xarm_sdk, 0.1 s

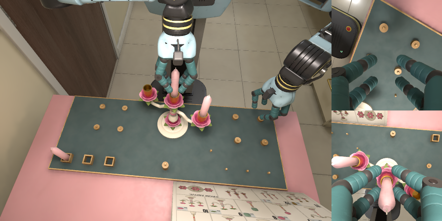R 480 -12 289, 31 3 -95, 9 -100 0, 13, tips 18 -15 131, 19 14 131, -19 16 131, -19 -16 131. L 446 275 143, 0 0 -100, 90 45 0, 26, tips 19 21 131, 19 -21 131, -19 -21 131, -19 21 131. Base. Camera 783 -6 696, -48 -5 -87, -9 100 -1
right.set_servo_cartesian([479.8, -11.7, 289.3, 179.9, -18.1, 5.1])
right.set_gripper_position(98)
right.move_thumb(18.4, -14.6, 131.5)
right.move_index(18.6, 14.4, 131.2)
right.move_middle(-18.6, 15.7, 131.4)
right.move_ring(-18.6, -15.8, 131.5)
left.set_servo_cartesian([445.8, 275.0, 142.5, 180.0, 0.0, 116.4])
left.set_gripper_position(198)
left.move_thumb(18.6, 21.0, 131.3)
left.move_index(18.6, -21.1, 130.9)
left.move_middle(-18.6, -21.5, 131.4)
left.move_ring(-18.6, 21.0, 130.9)
base.move(0.0, 0.0, 0.0)

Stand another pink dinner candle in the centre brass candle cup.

right.set_servo_cartesian([479.5, -11.8, 284.7, 179.9, -18.0, 5.1])
right.move_thumb(18.4, -14.7, 131.5)
right.move_index(18.6, 14.5, 131.5)
right.move_middle(-18.6, 1.7, 125.4)
right.move_ring(-18.6, -0.8, 125.5)
left.set_servo_cartesian([445.7, 275.1, 142.5, 180.0, -0.1, 116.4])
left.set_gripper_position(196)
left.move_thumb(18.6, 21.5, 131.4)
left.move_index(18.6, -21.4, 130.9)
left.move_middle(-18.6, -21.6, 131.2)
left.move_ring(-18.6, 20.8, 131.2)
base.move(0.1, -0.1, 0.0)
